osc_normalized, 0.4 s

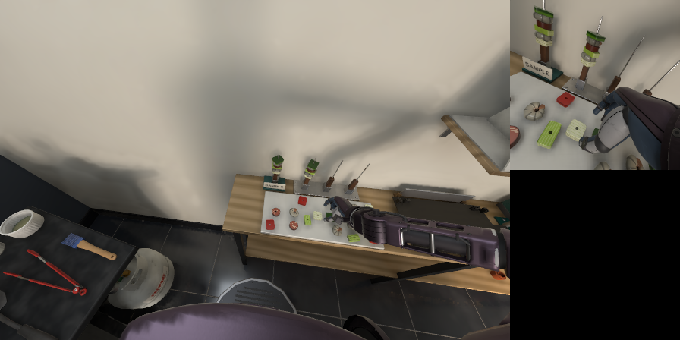R 426 -209 62, 5 33 -94, 100 -9 2, 29, tips 12 11 104, 12 67 105, 5 37 62, -8 33 55, -18 33 50. Base. Head 8 52. Camera 125 7 647, 61 9 -79, 14 -99 0

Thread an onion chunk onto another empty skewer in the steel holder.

[-0.012, -0.005, -0.015, -0.002, 0.002, 0.019, 0.29, 0.000, 0.000, 0.000, 0.000, 0.000, 0.000, 0.000, 0.000, 0.000, 0.000, 0.000, 0.000, 0.000, 0.000, 0.000, 0.000, 0.000, 0.000, 0.000, 0.000]
